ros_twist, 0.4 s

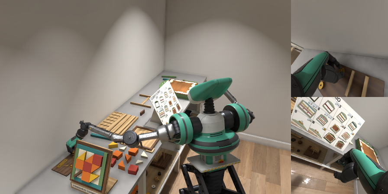R 532 -234 148, -1 0 -100, 82 58 0, 14, tips 15 26 125, 15 67 126, 7 43 74, -10 40 66, -22 39 59. L 386 850 22, 1 0 -100, 5 -100 0, 1, tips 15 -36 124, 16 -60 126, 6 -44 68, -10 -40 60, -21 -40 54. Base. Camera -1050 807 1089, 85 -29 -43, -32 -95 0

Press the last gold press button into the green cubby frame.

right_twist: {linear: {x: -0.002, y: -0.026, z: 0.027}, angular: {x: 0.00, y: 0.00, z: 0.00}}
right_gripper: {position: 0.014}
right_thumb: {thumb_x: 0.000, thumb_y: 0.000, thumb_z: 0.000}
right_index: {index_x: 0.000, index_y: 0.000, index_z: 0.000}
right_middle: {middle_x: 0.000, middle_y: 0.000, middle_z: 0.000}
right_ring: {ring_x: 0.000, ring_y: 0.000, ring_z: 0.000}
right_little: {little_x: 0.000, little_y: 0.000, little_z: 0.000}
left_twist: {linear: {x: 0.000, y: -0.003, z: 0.025}, angular: {x: 0.00, y: 0.00, z: 0.00}}
left_gripper: {position: 0.000}
left_thumb: {thumb_x: 0.000, thumb_y: 0.000, thumb_z: 0.000}
left_index: {index_x: 0.000, index_y: 0.000, index_z: 0.000}
left_middle: {middle_x: 0.000, middle_y: -0.001, middle_z: -0.010}
left_ring: {ring_x: 0.001, ring_y: -0.003, ring_z: -0.010}
left_little: {little_x: -0.002, little_y: -0.003, little_z: -0.006}
cmd_vel: {linear: {x: 0.000, y: 0.000}, angular: {z: 0.000}}
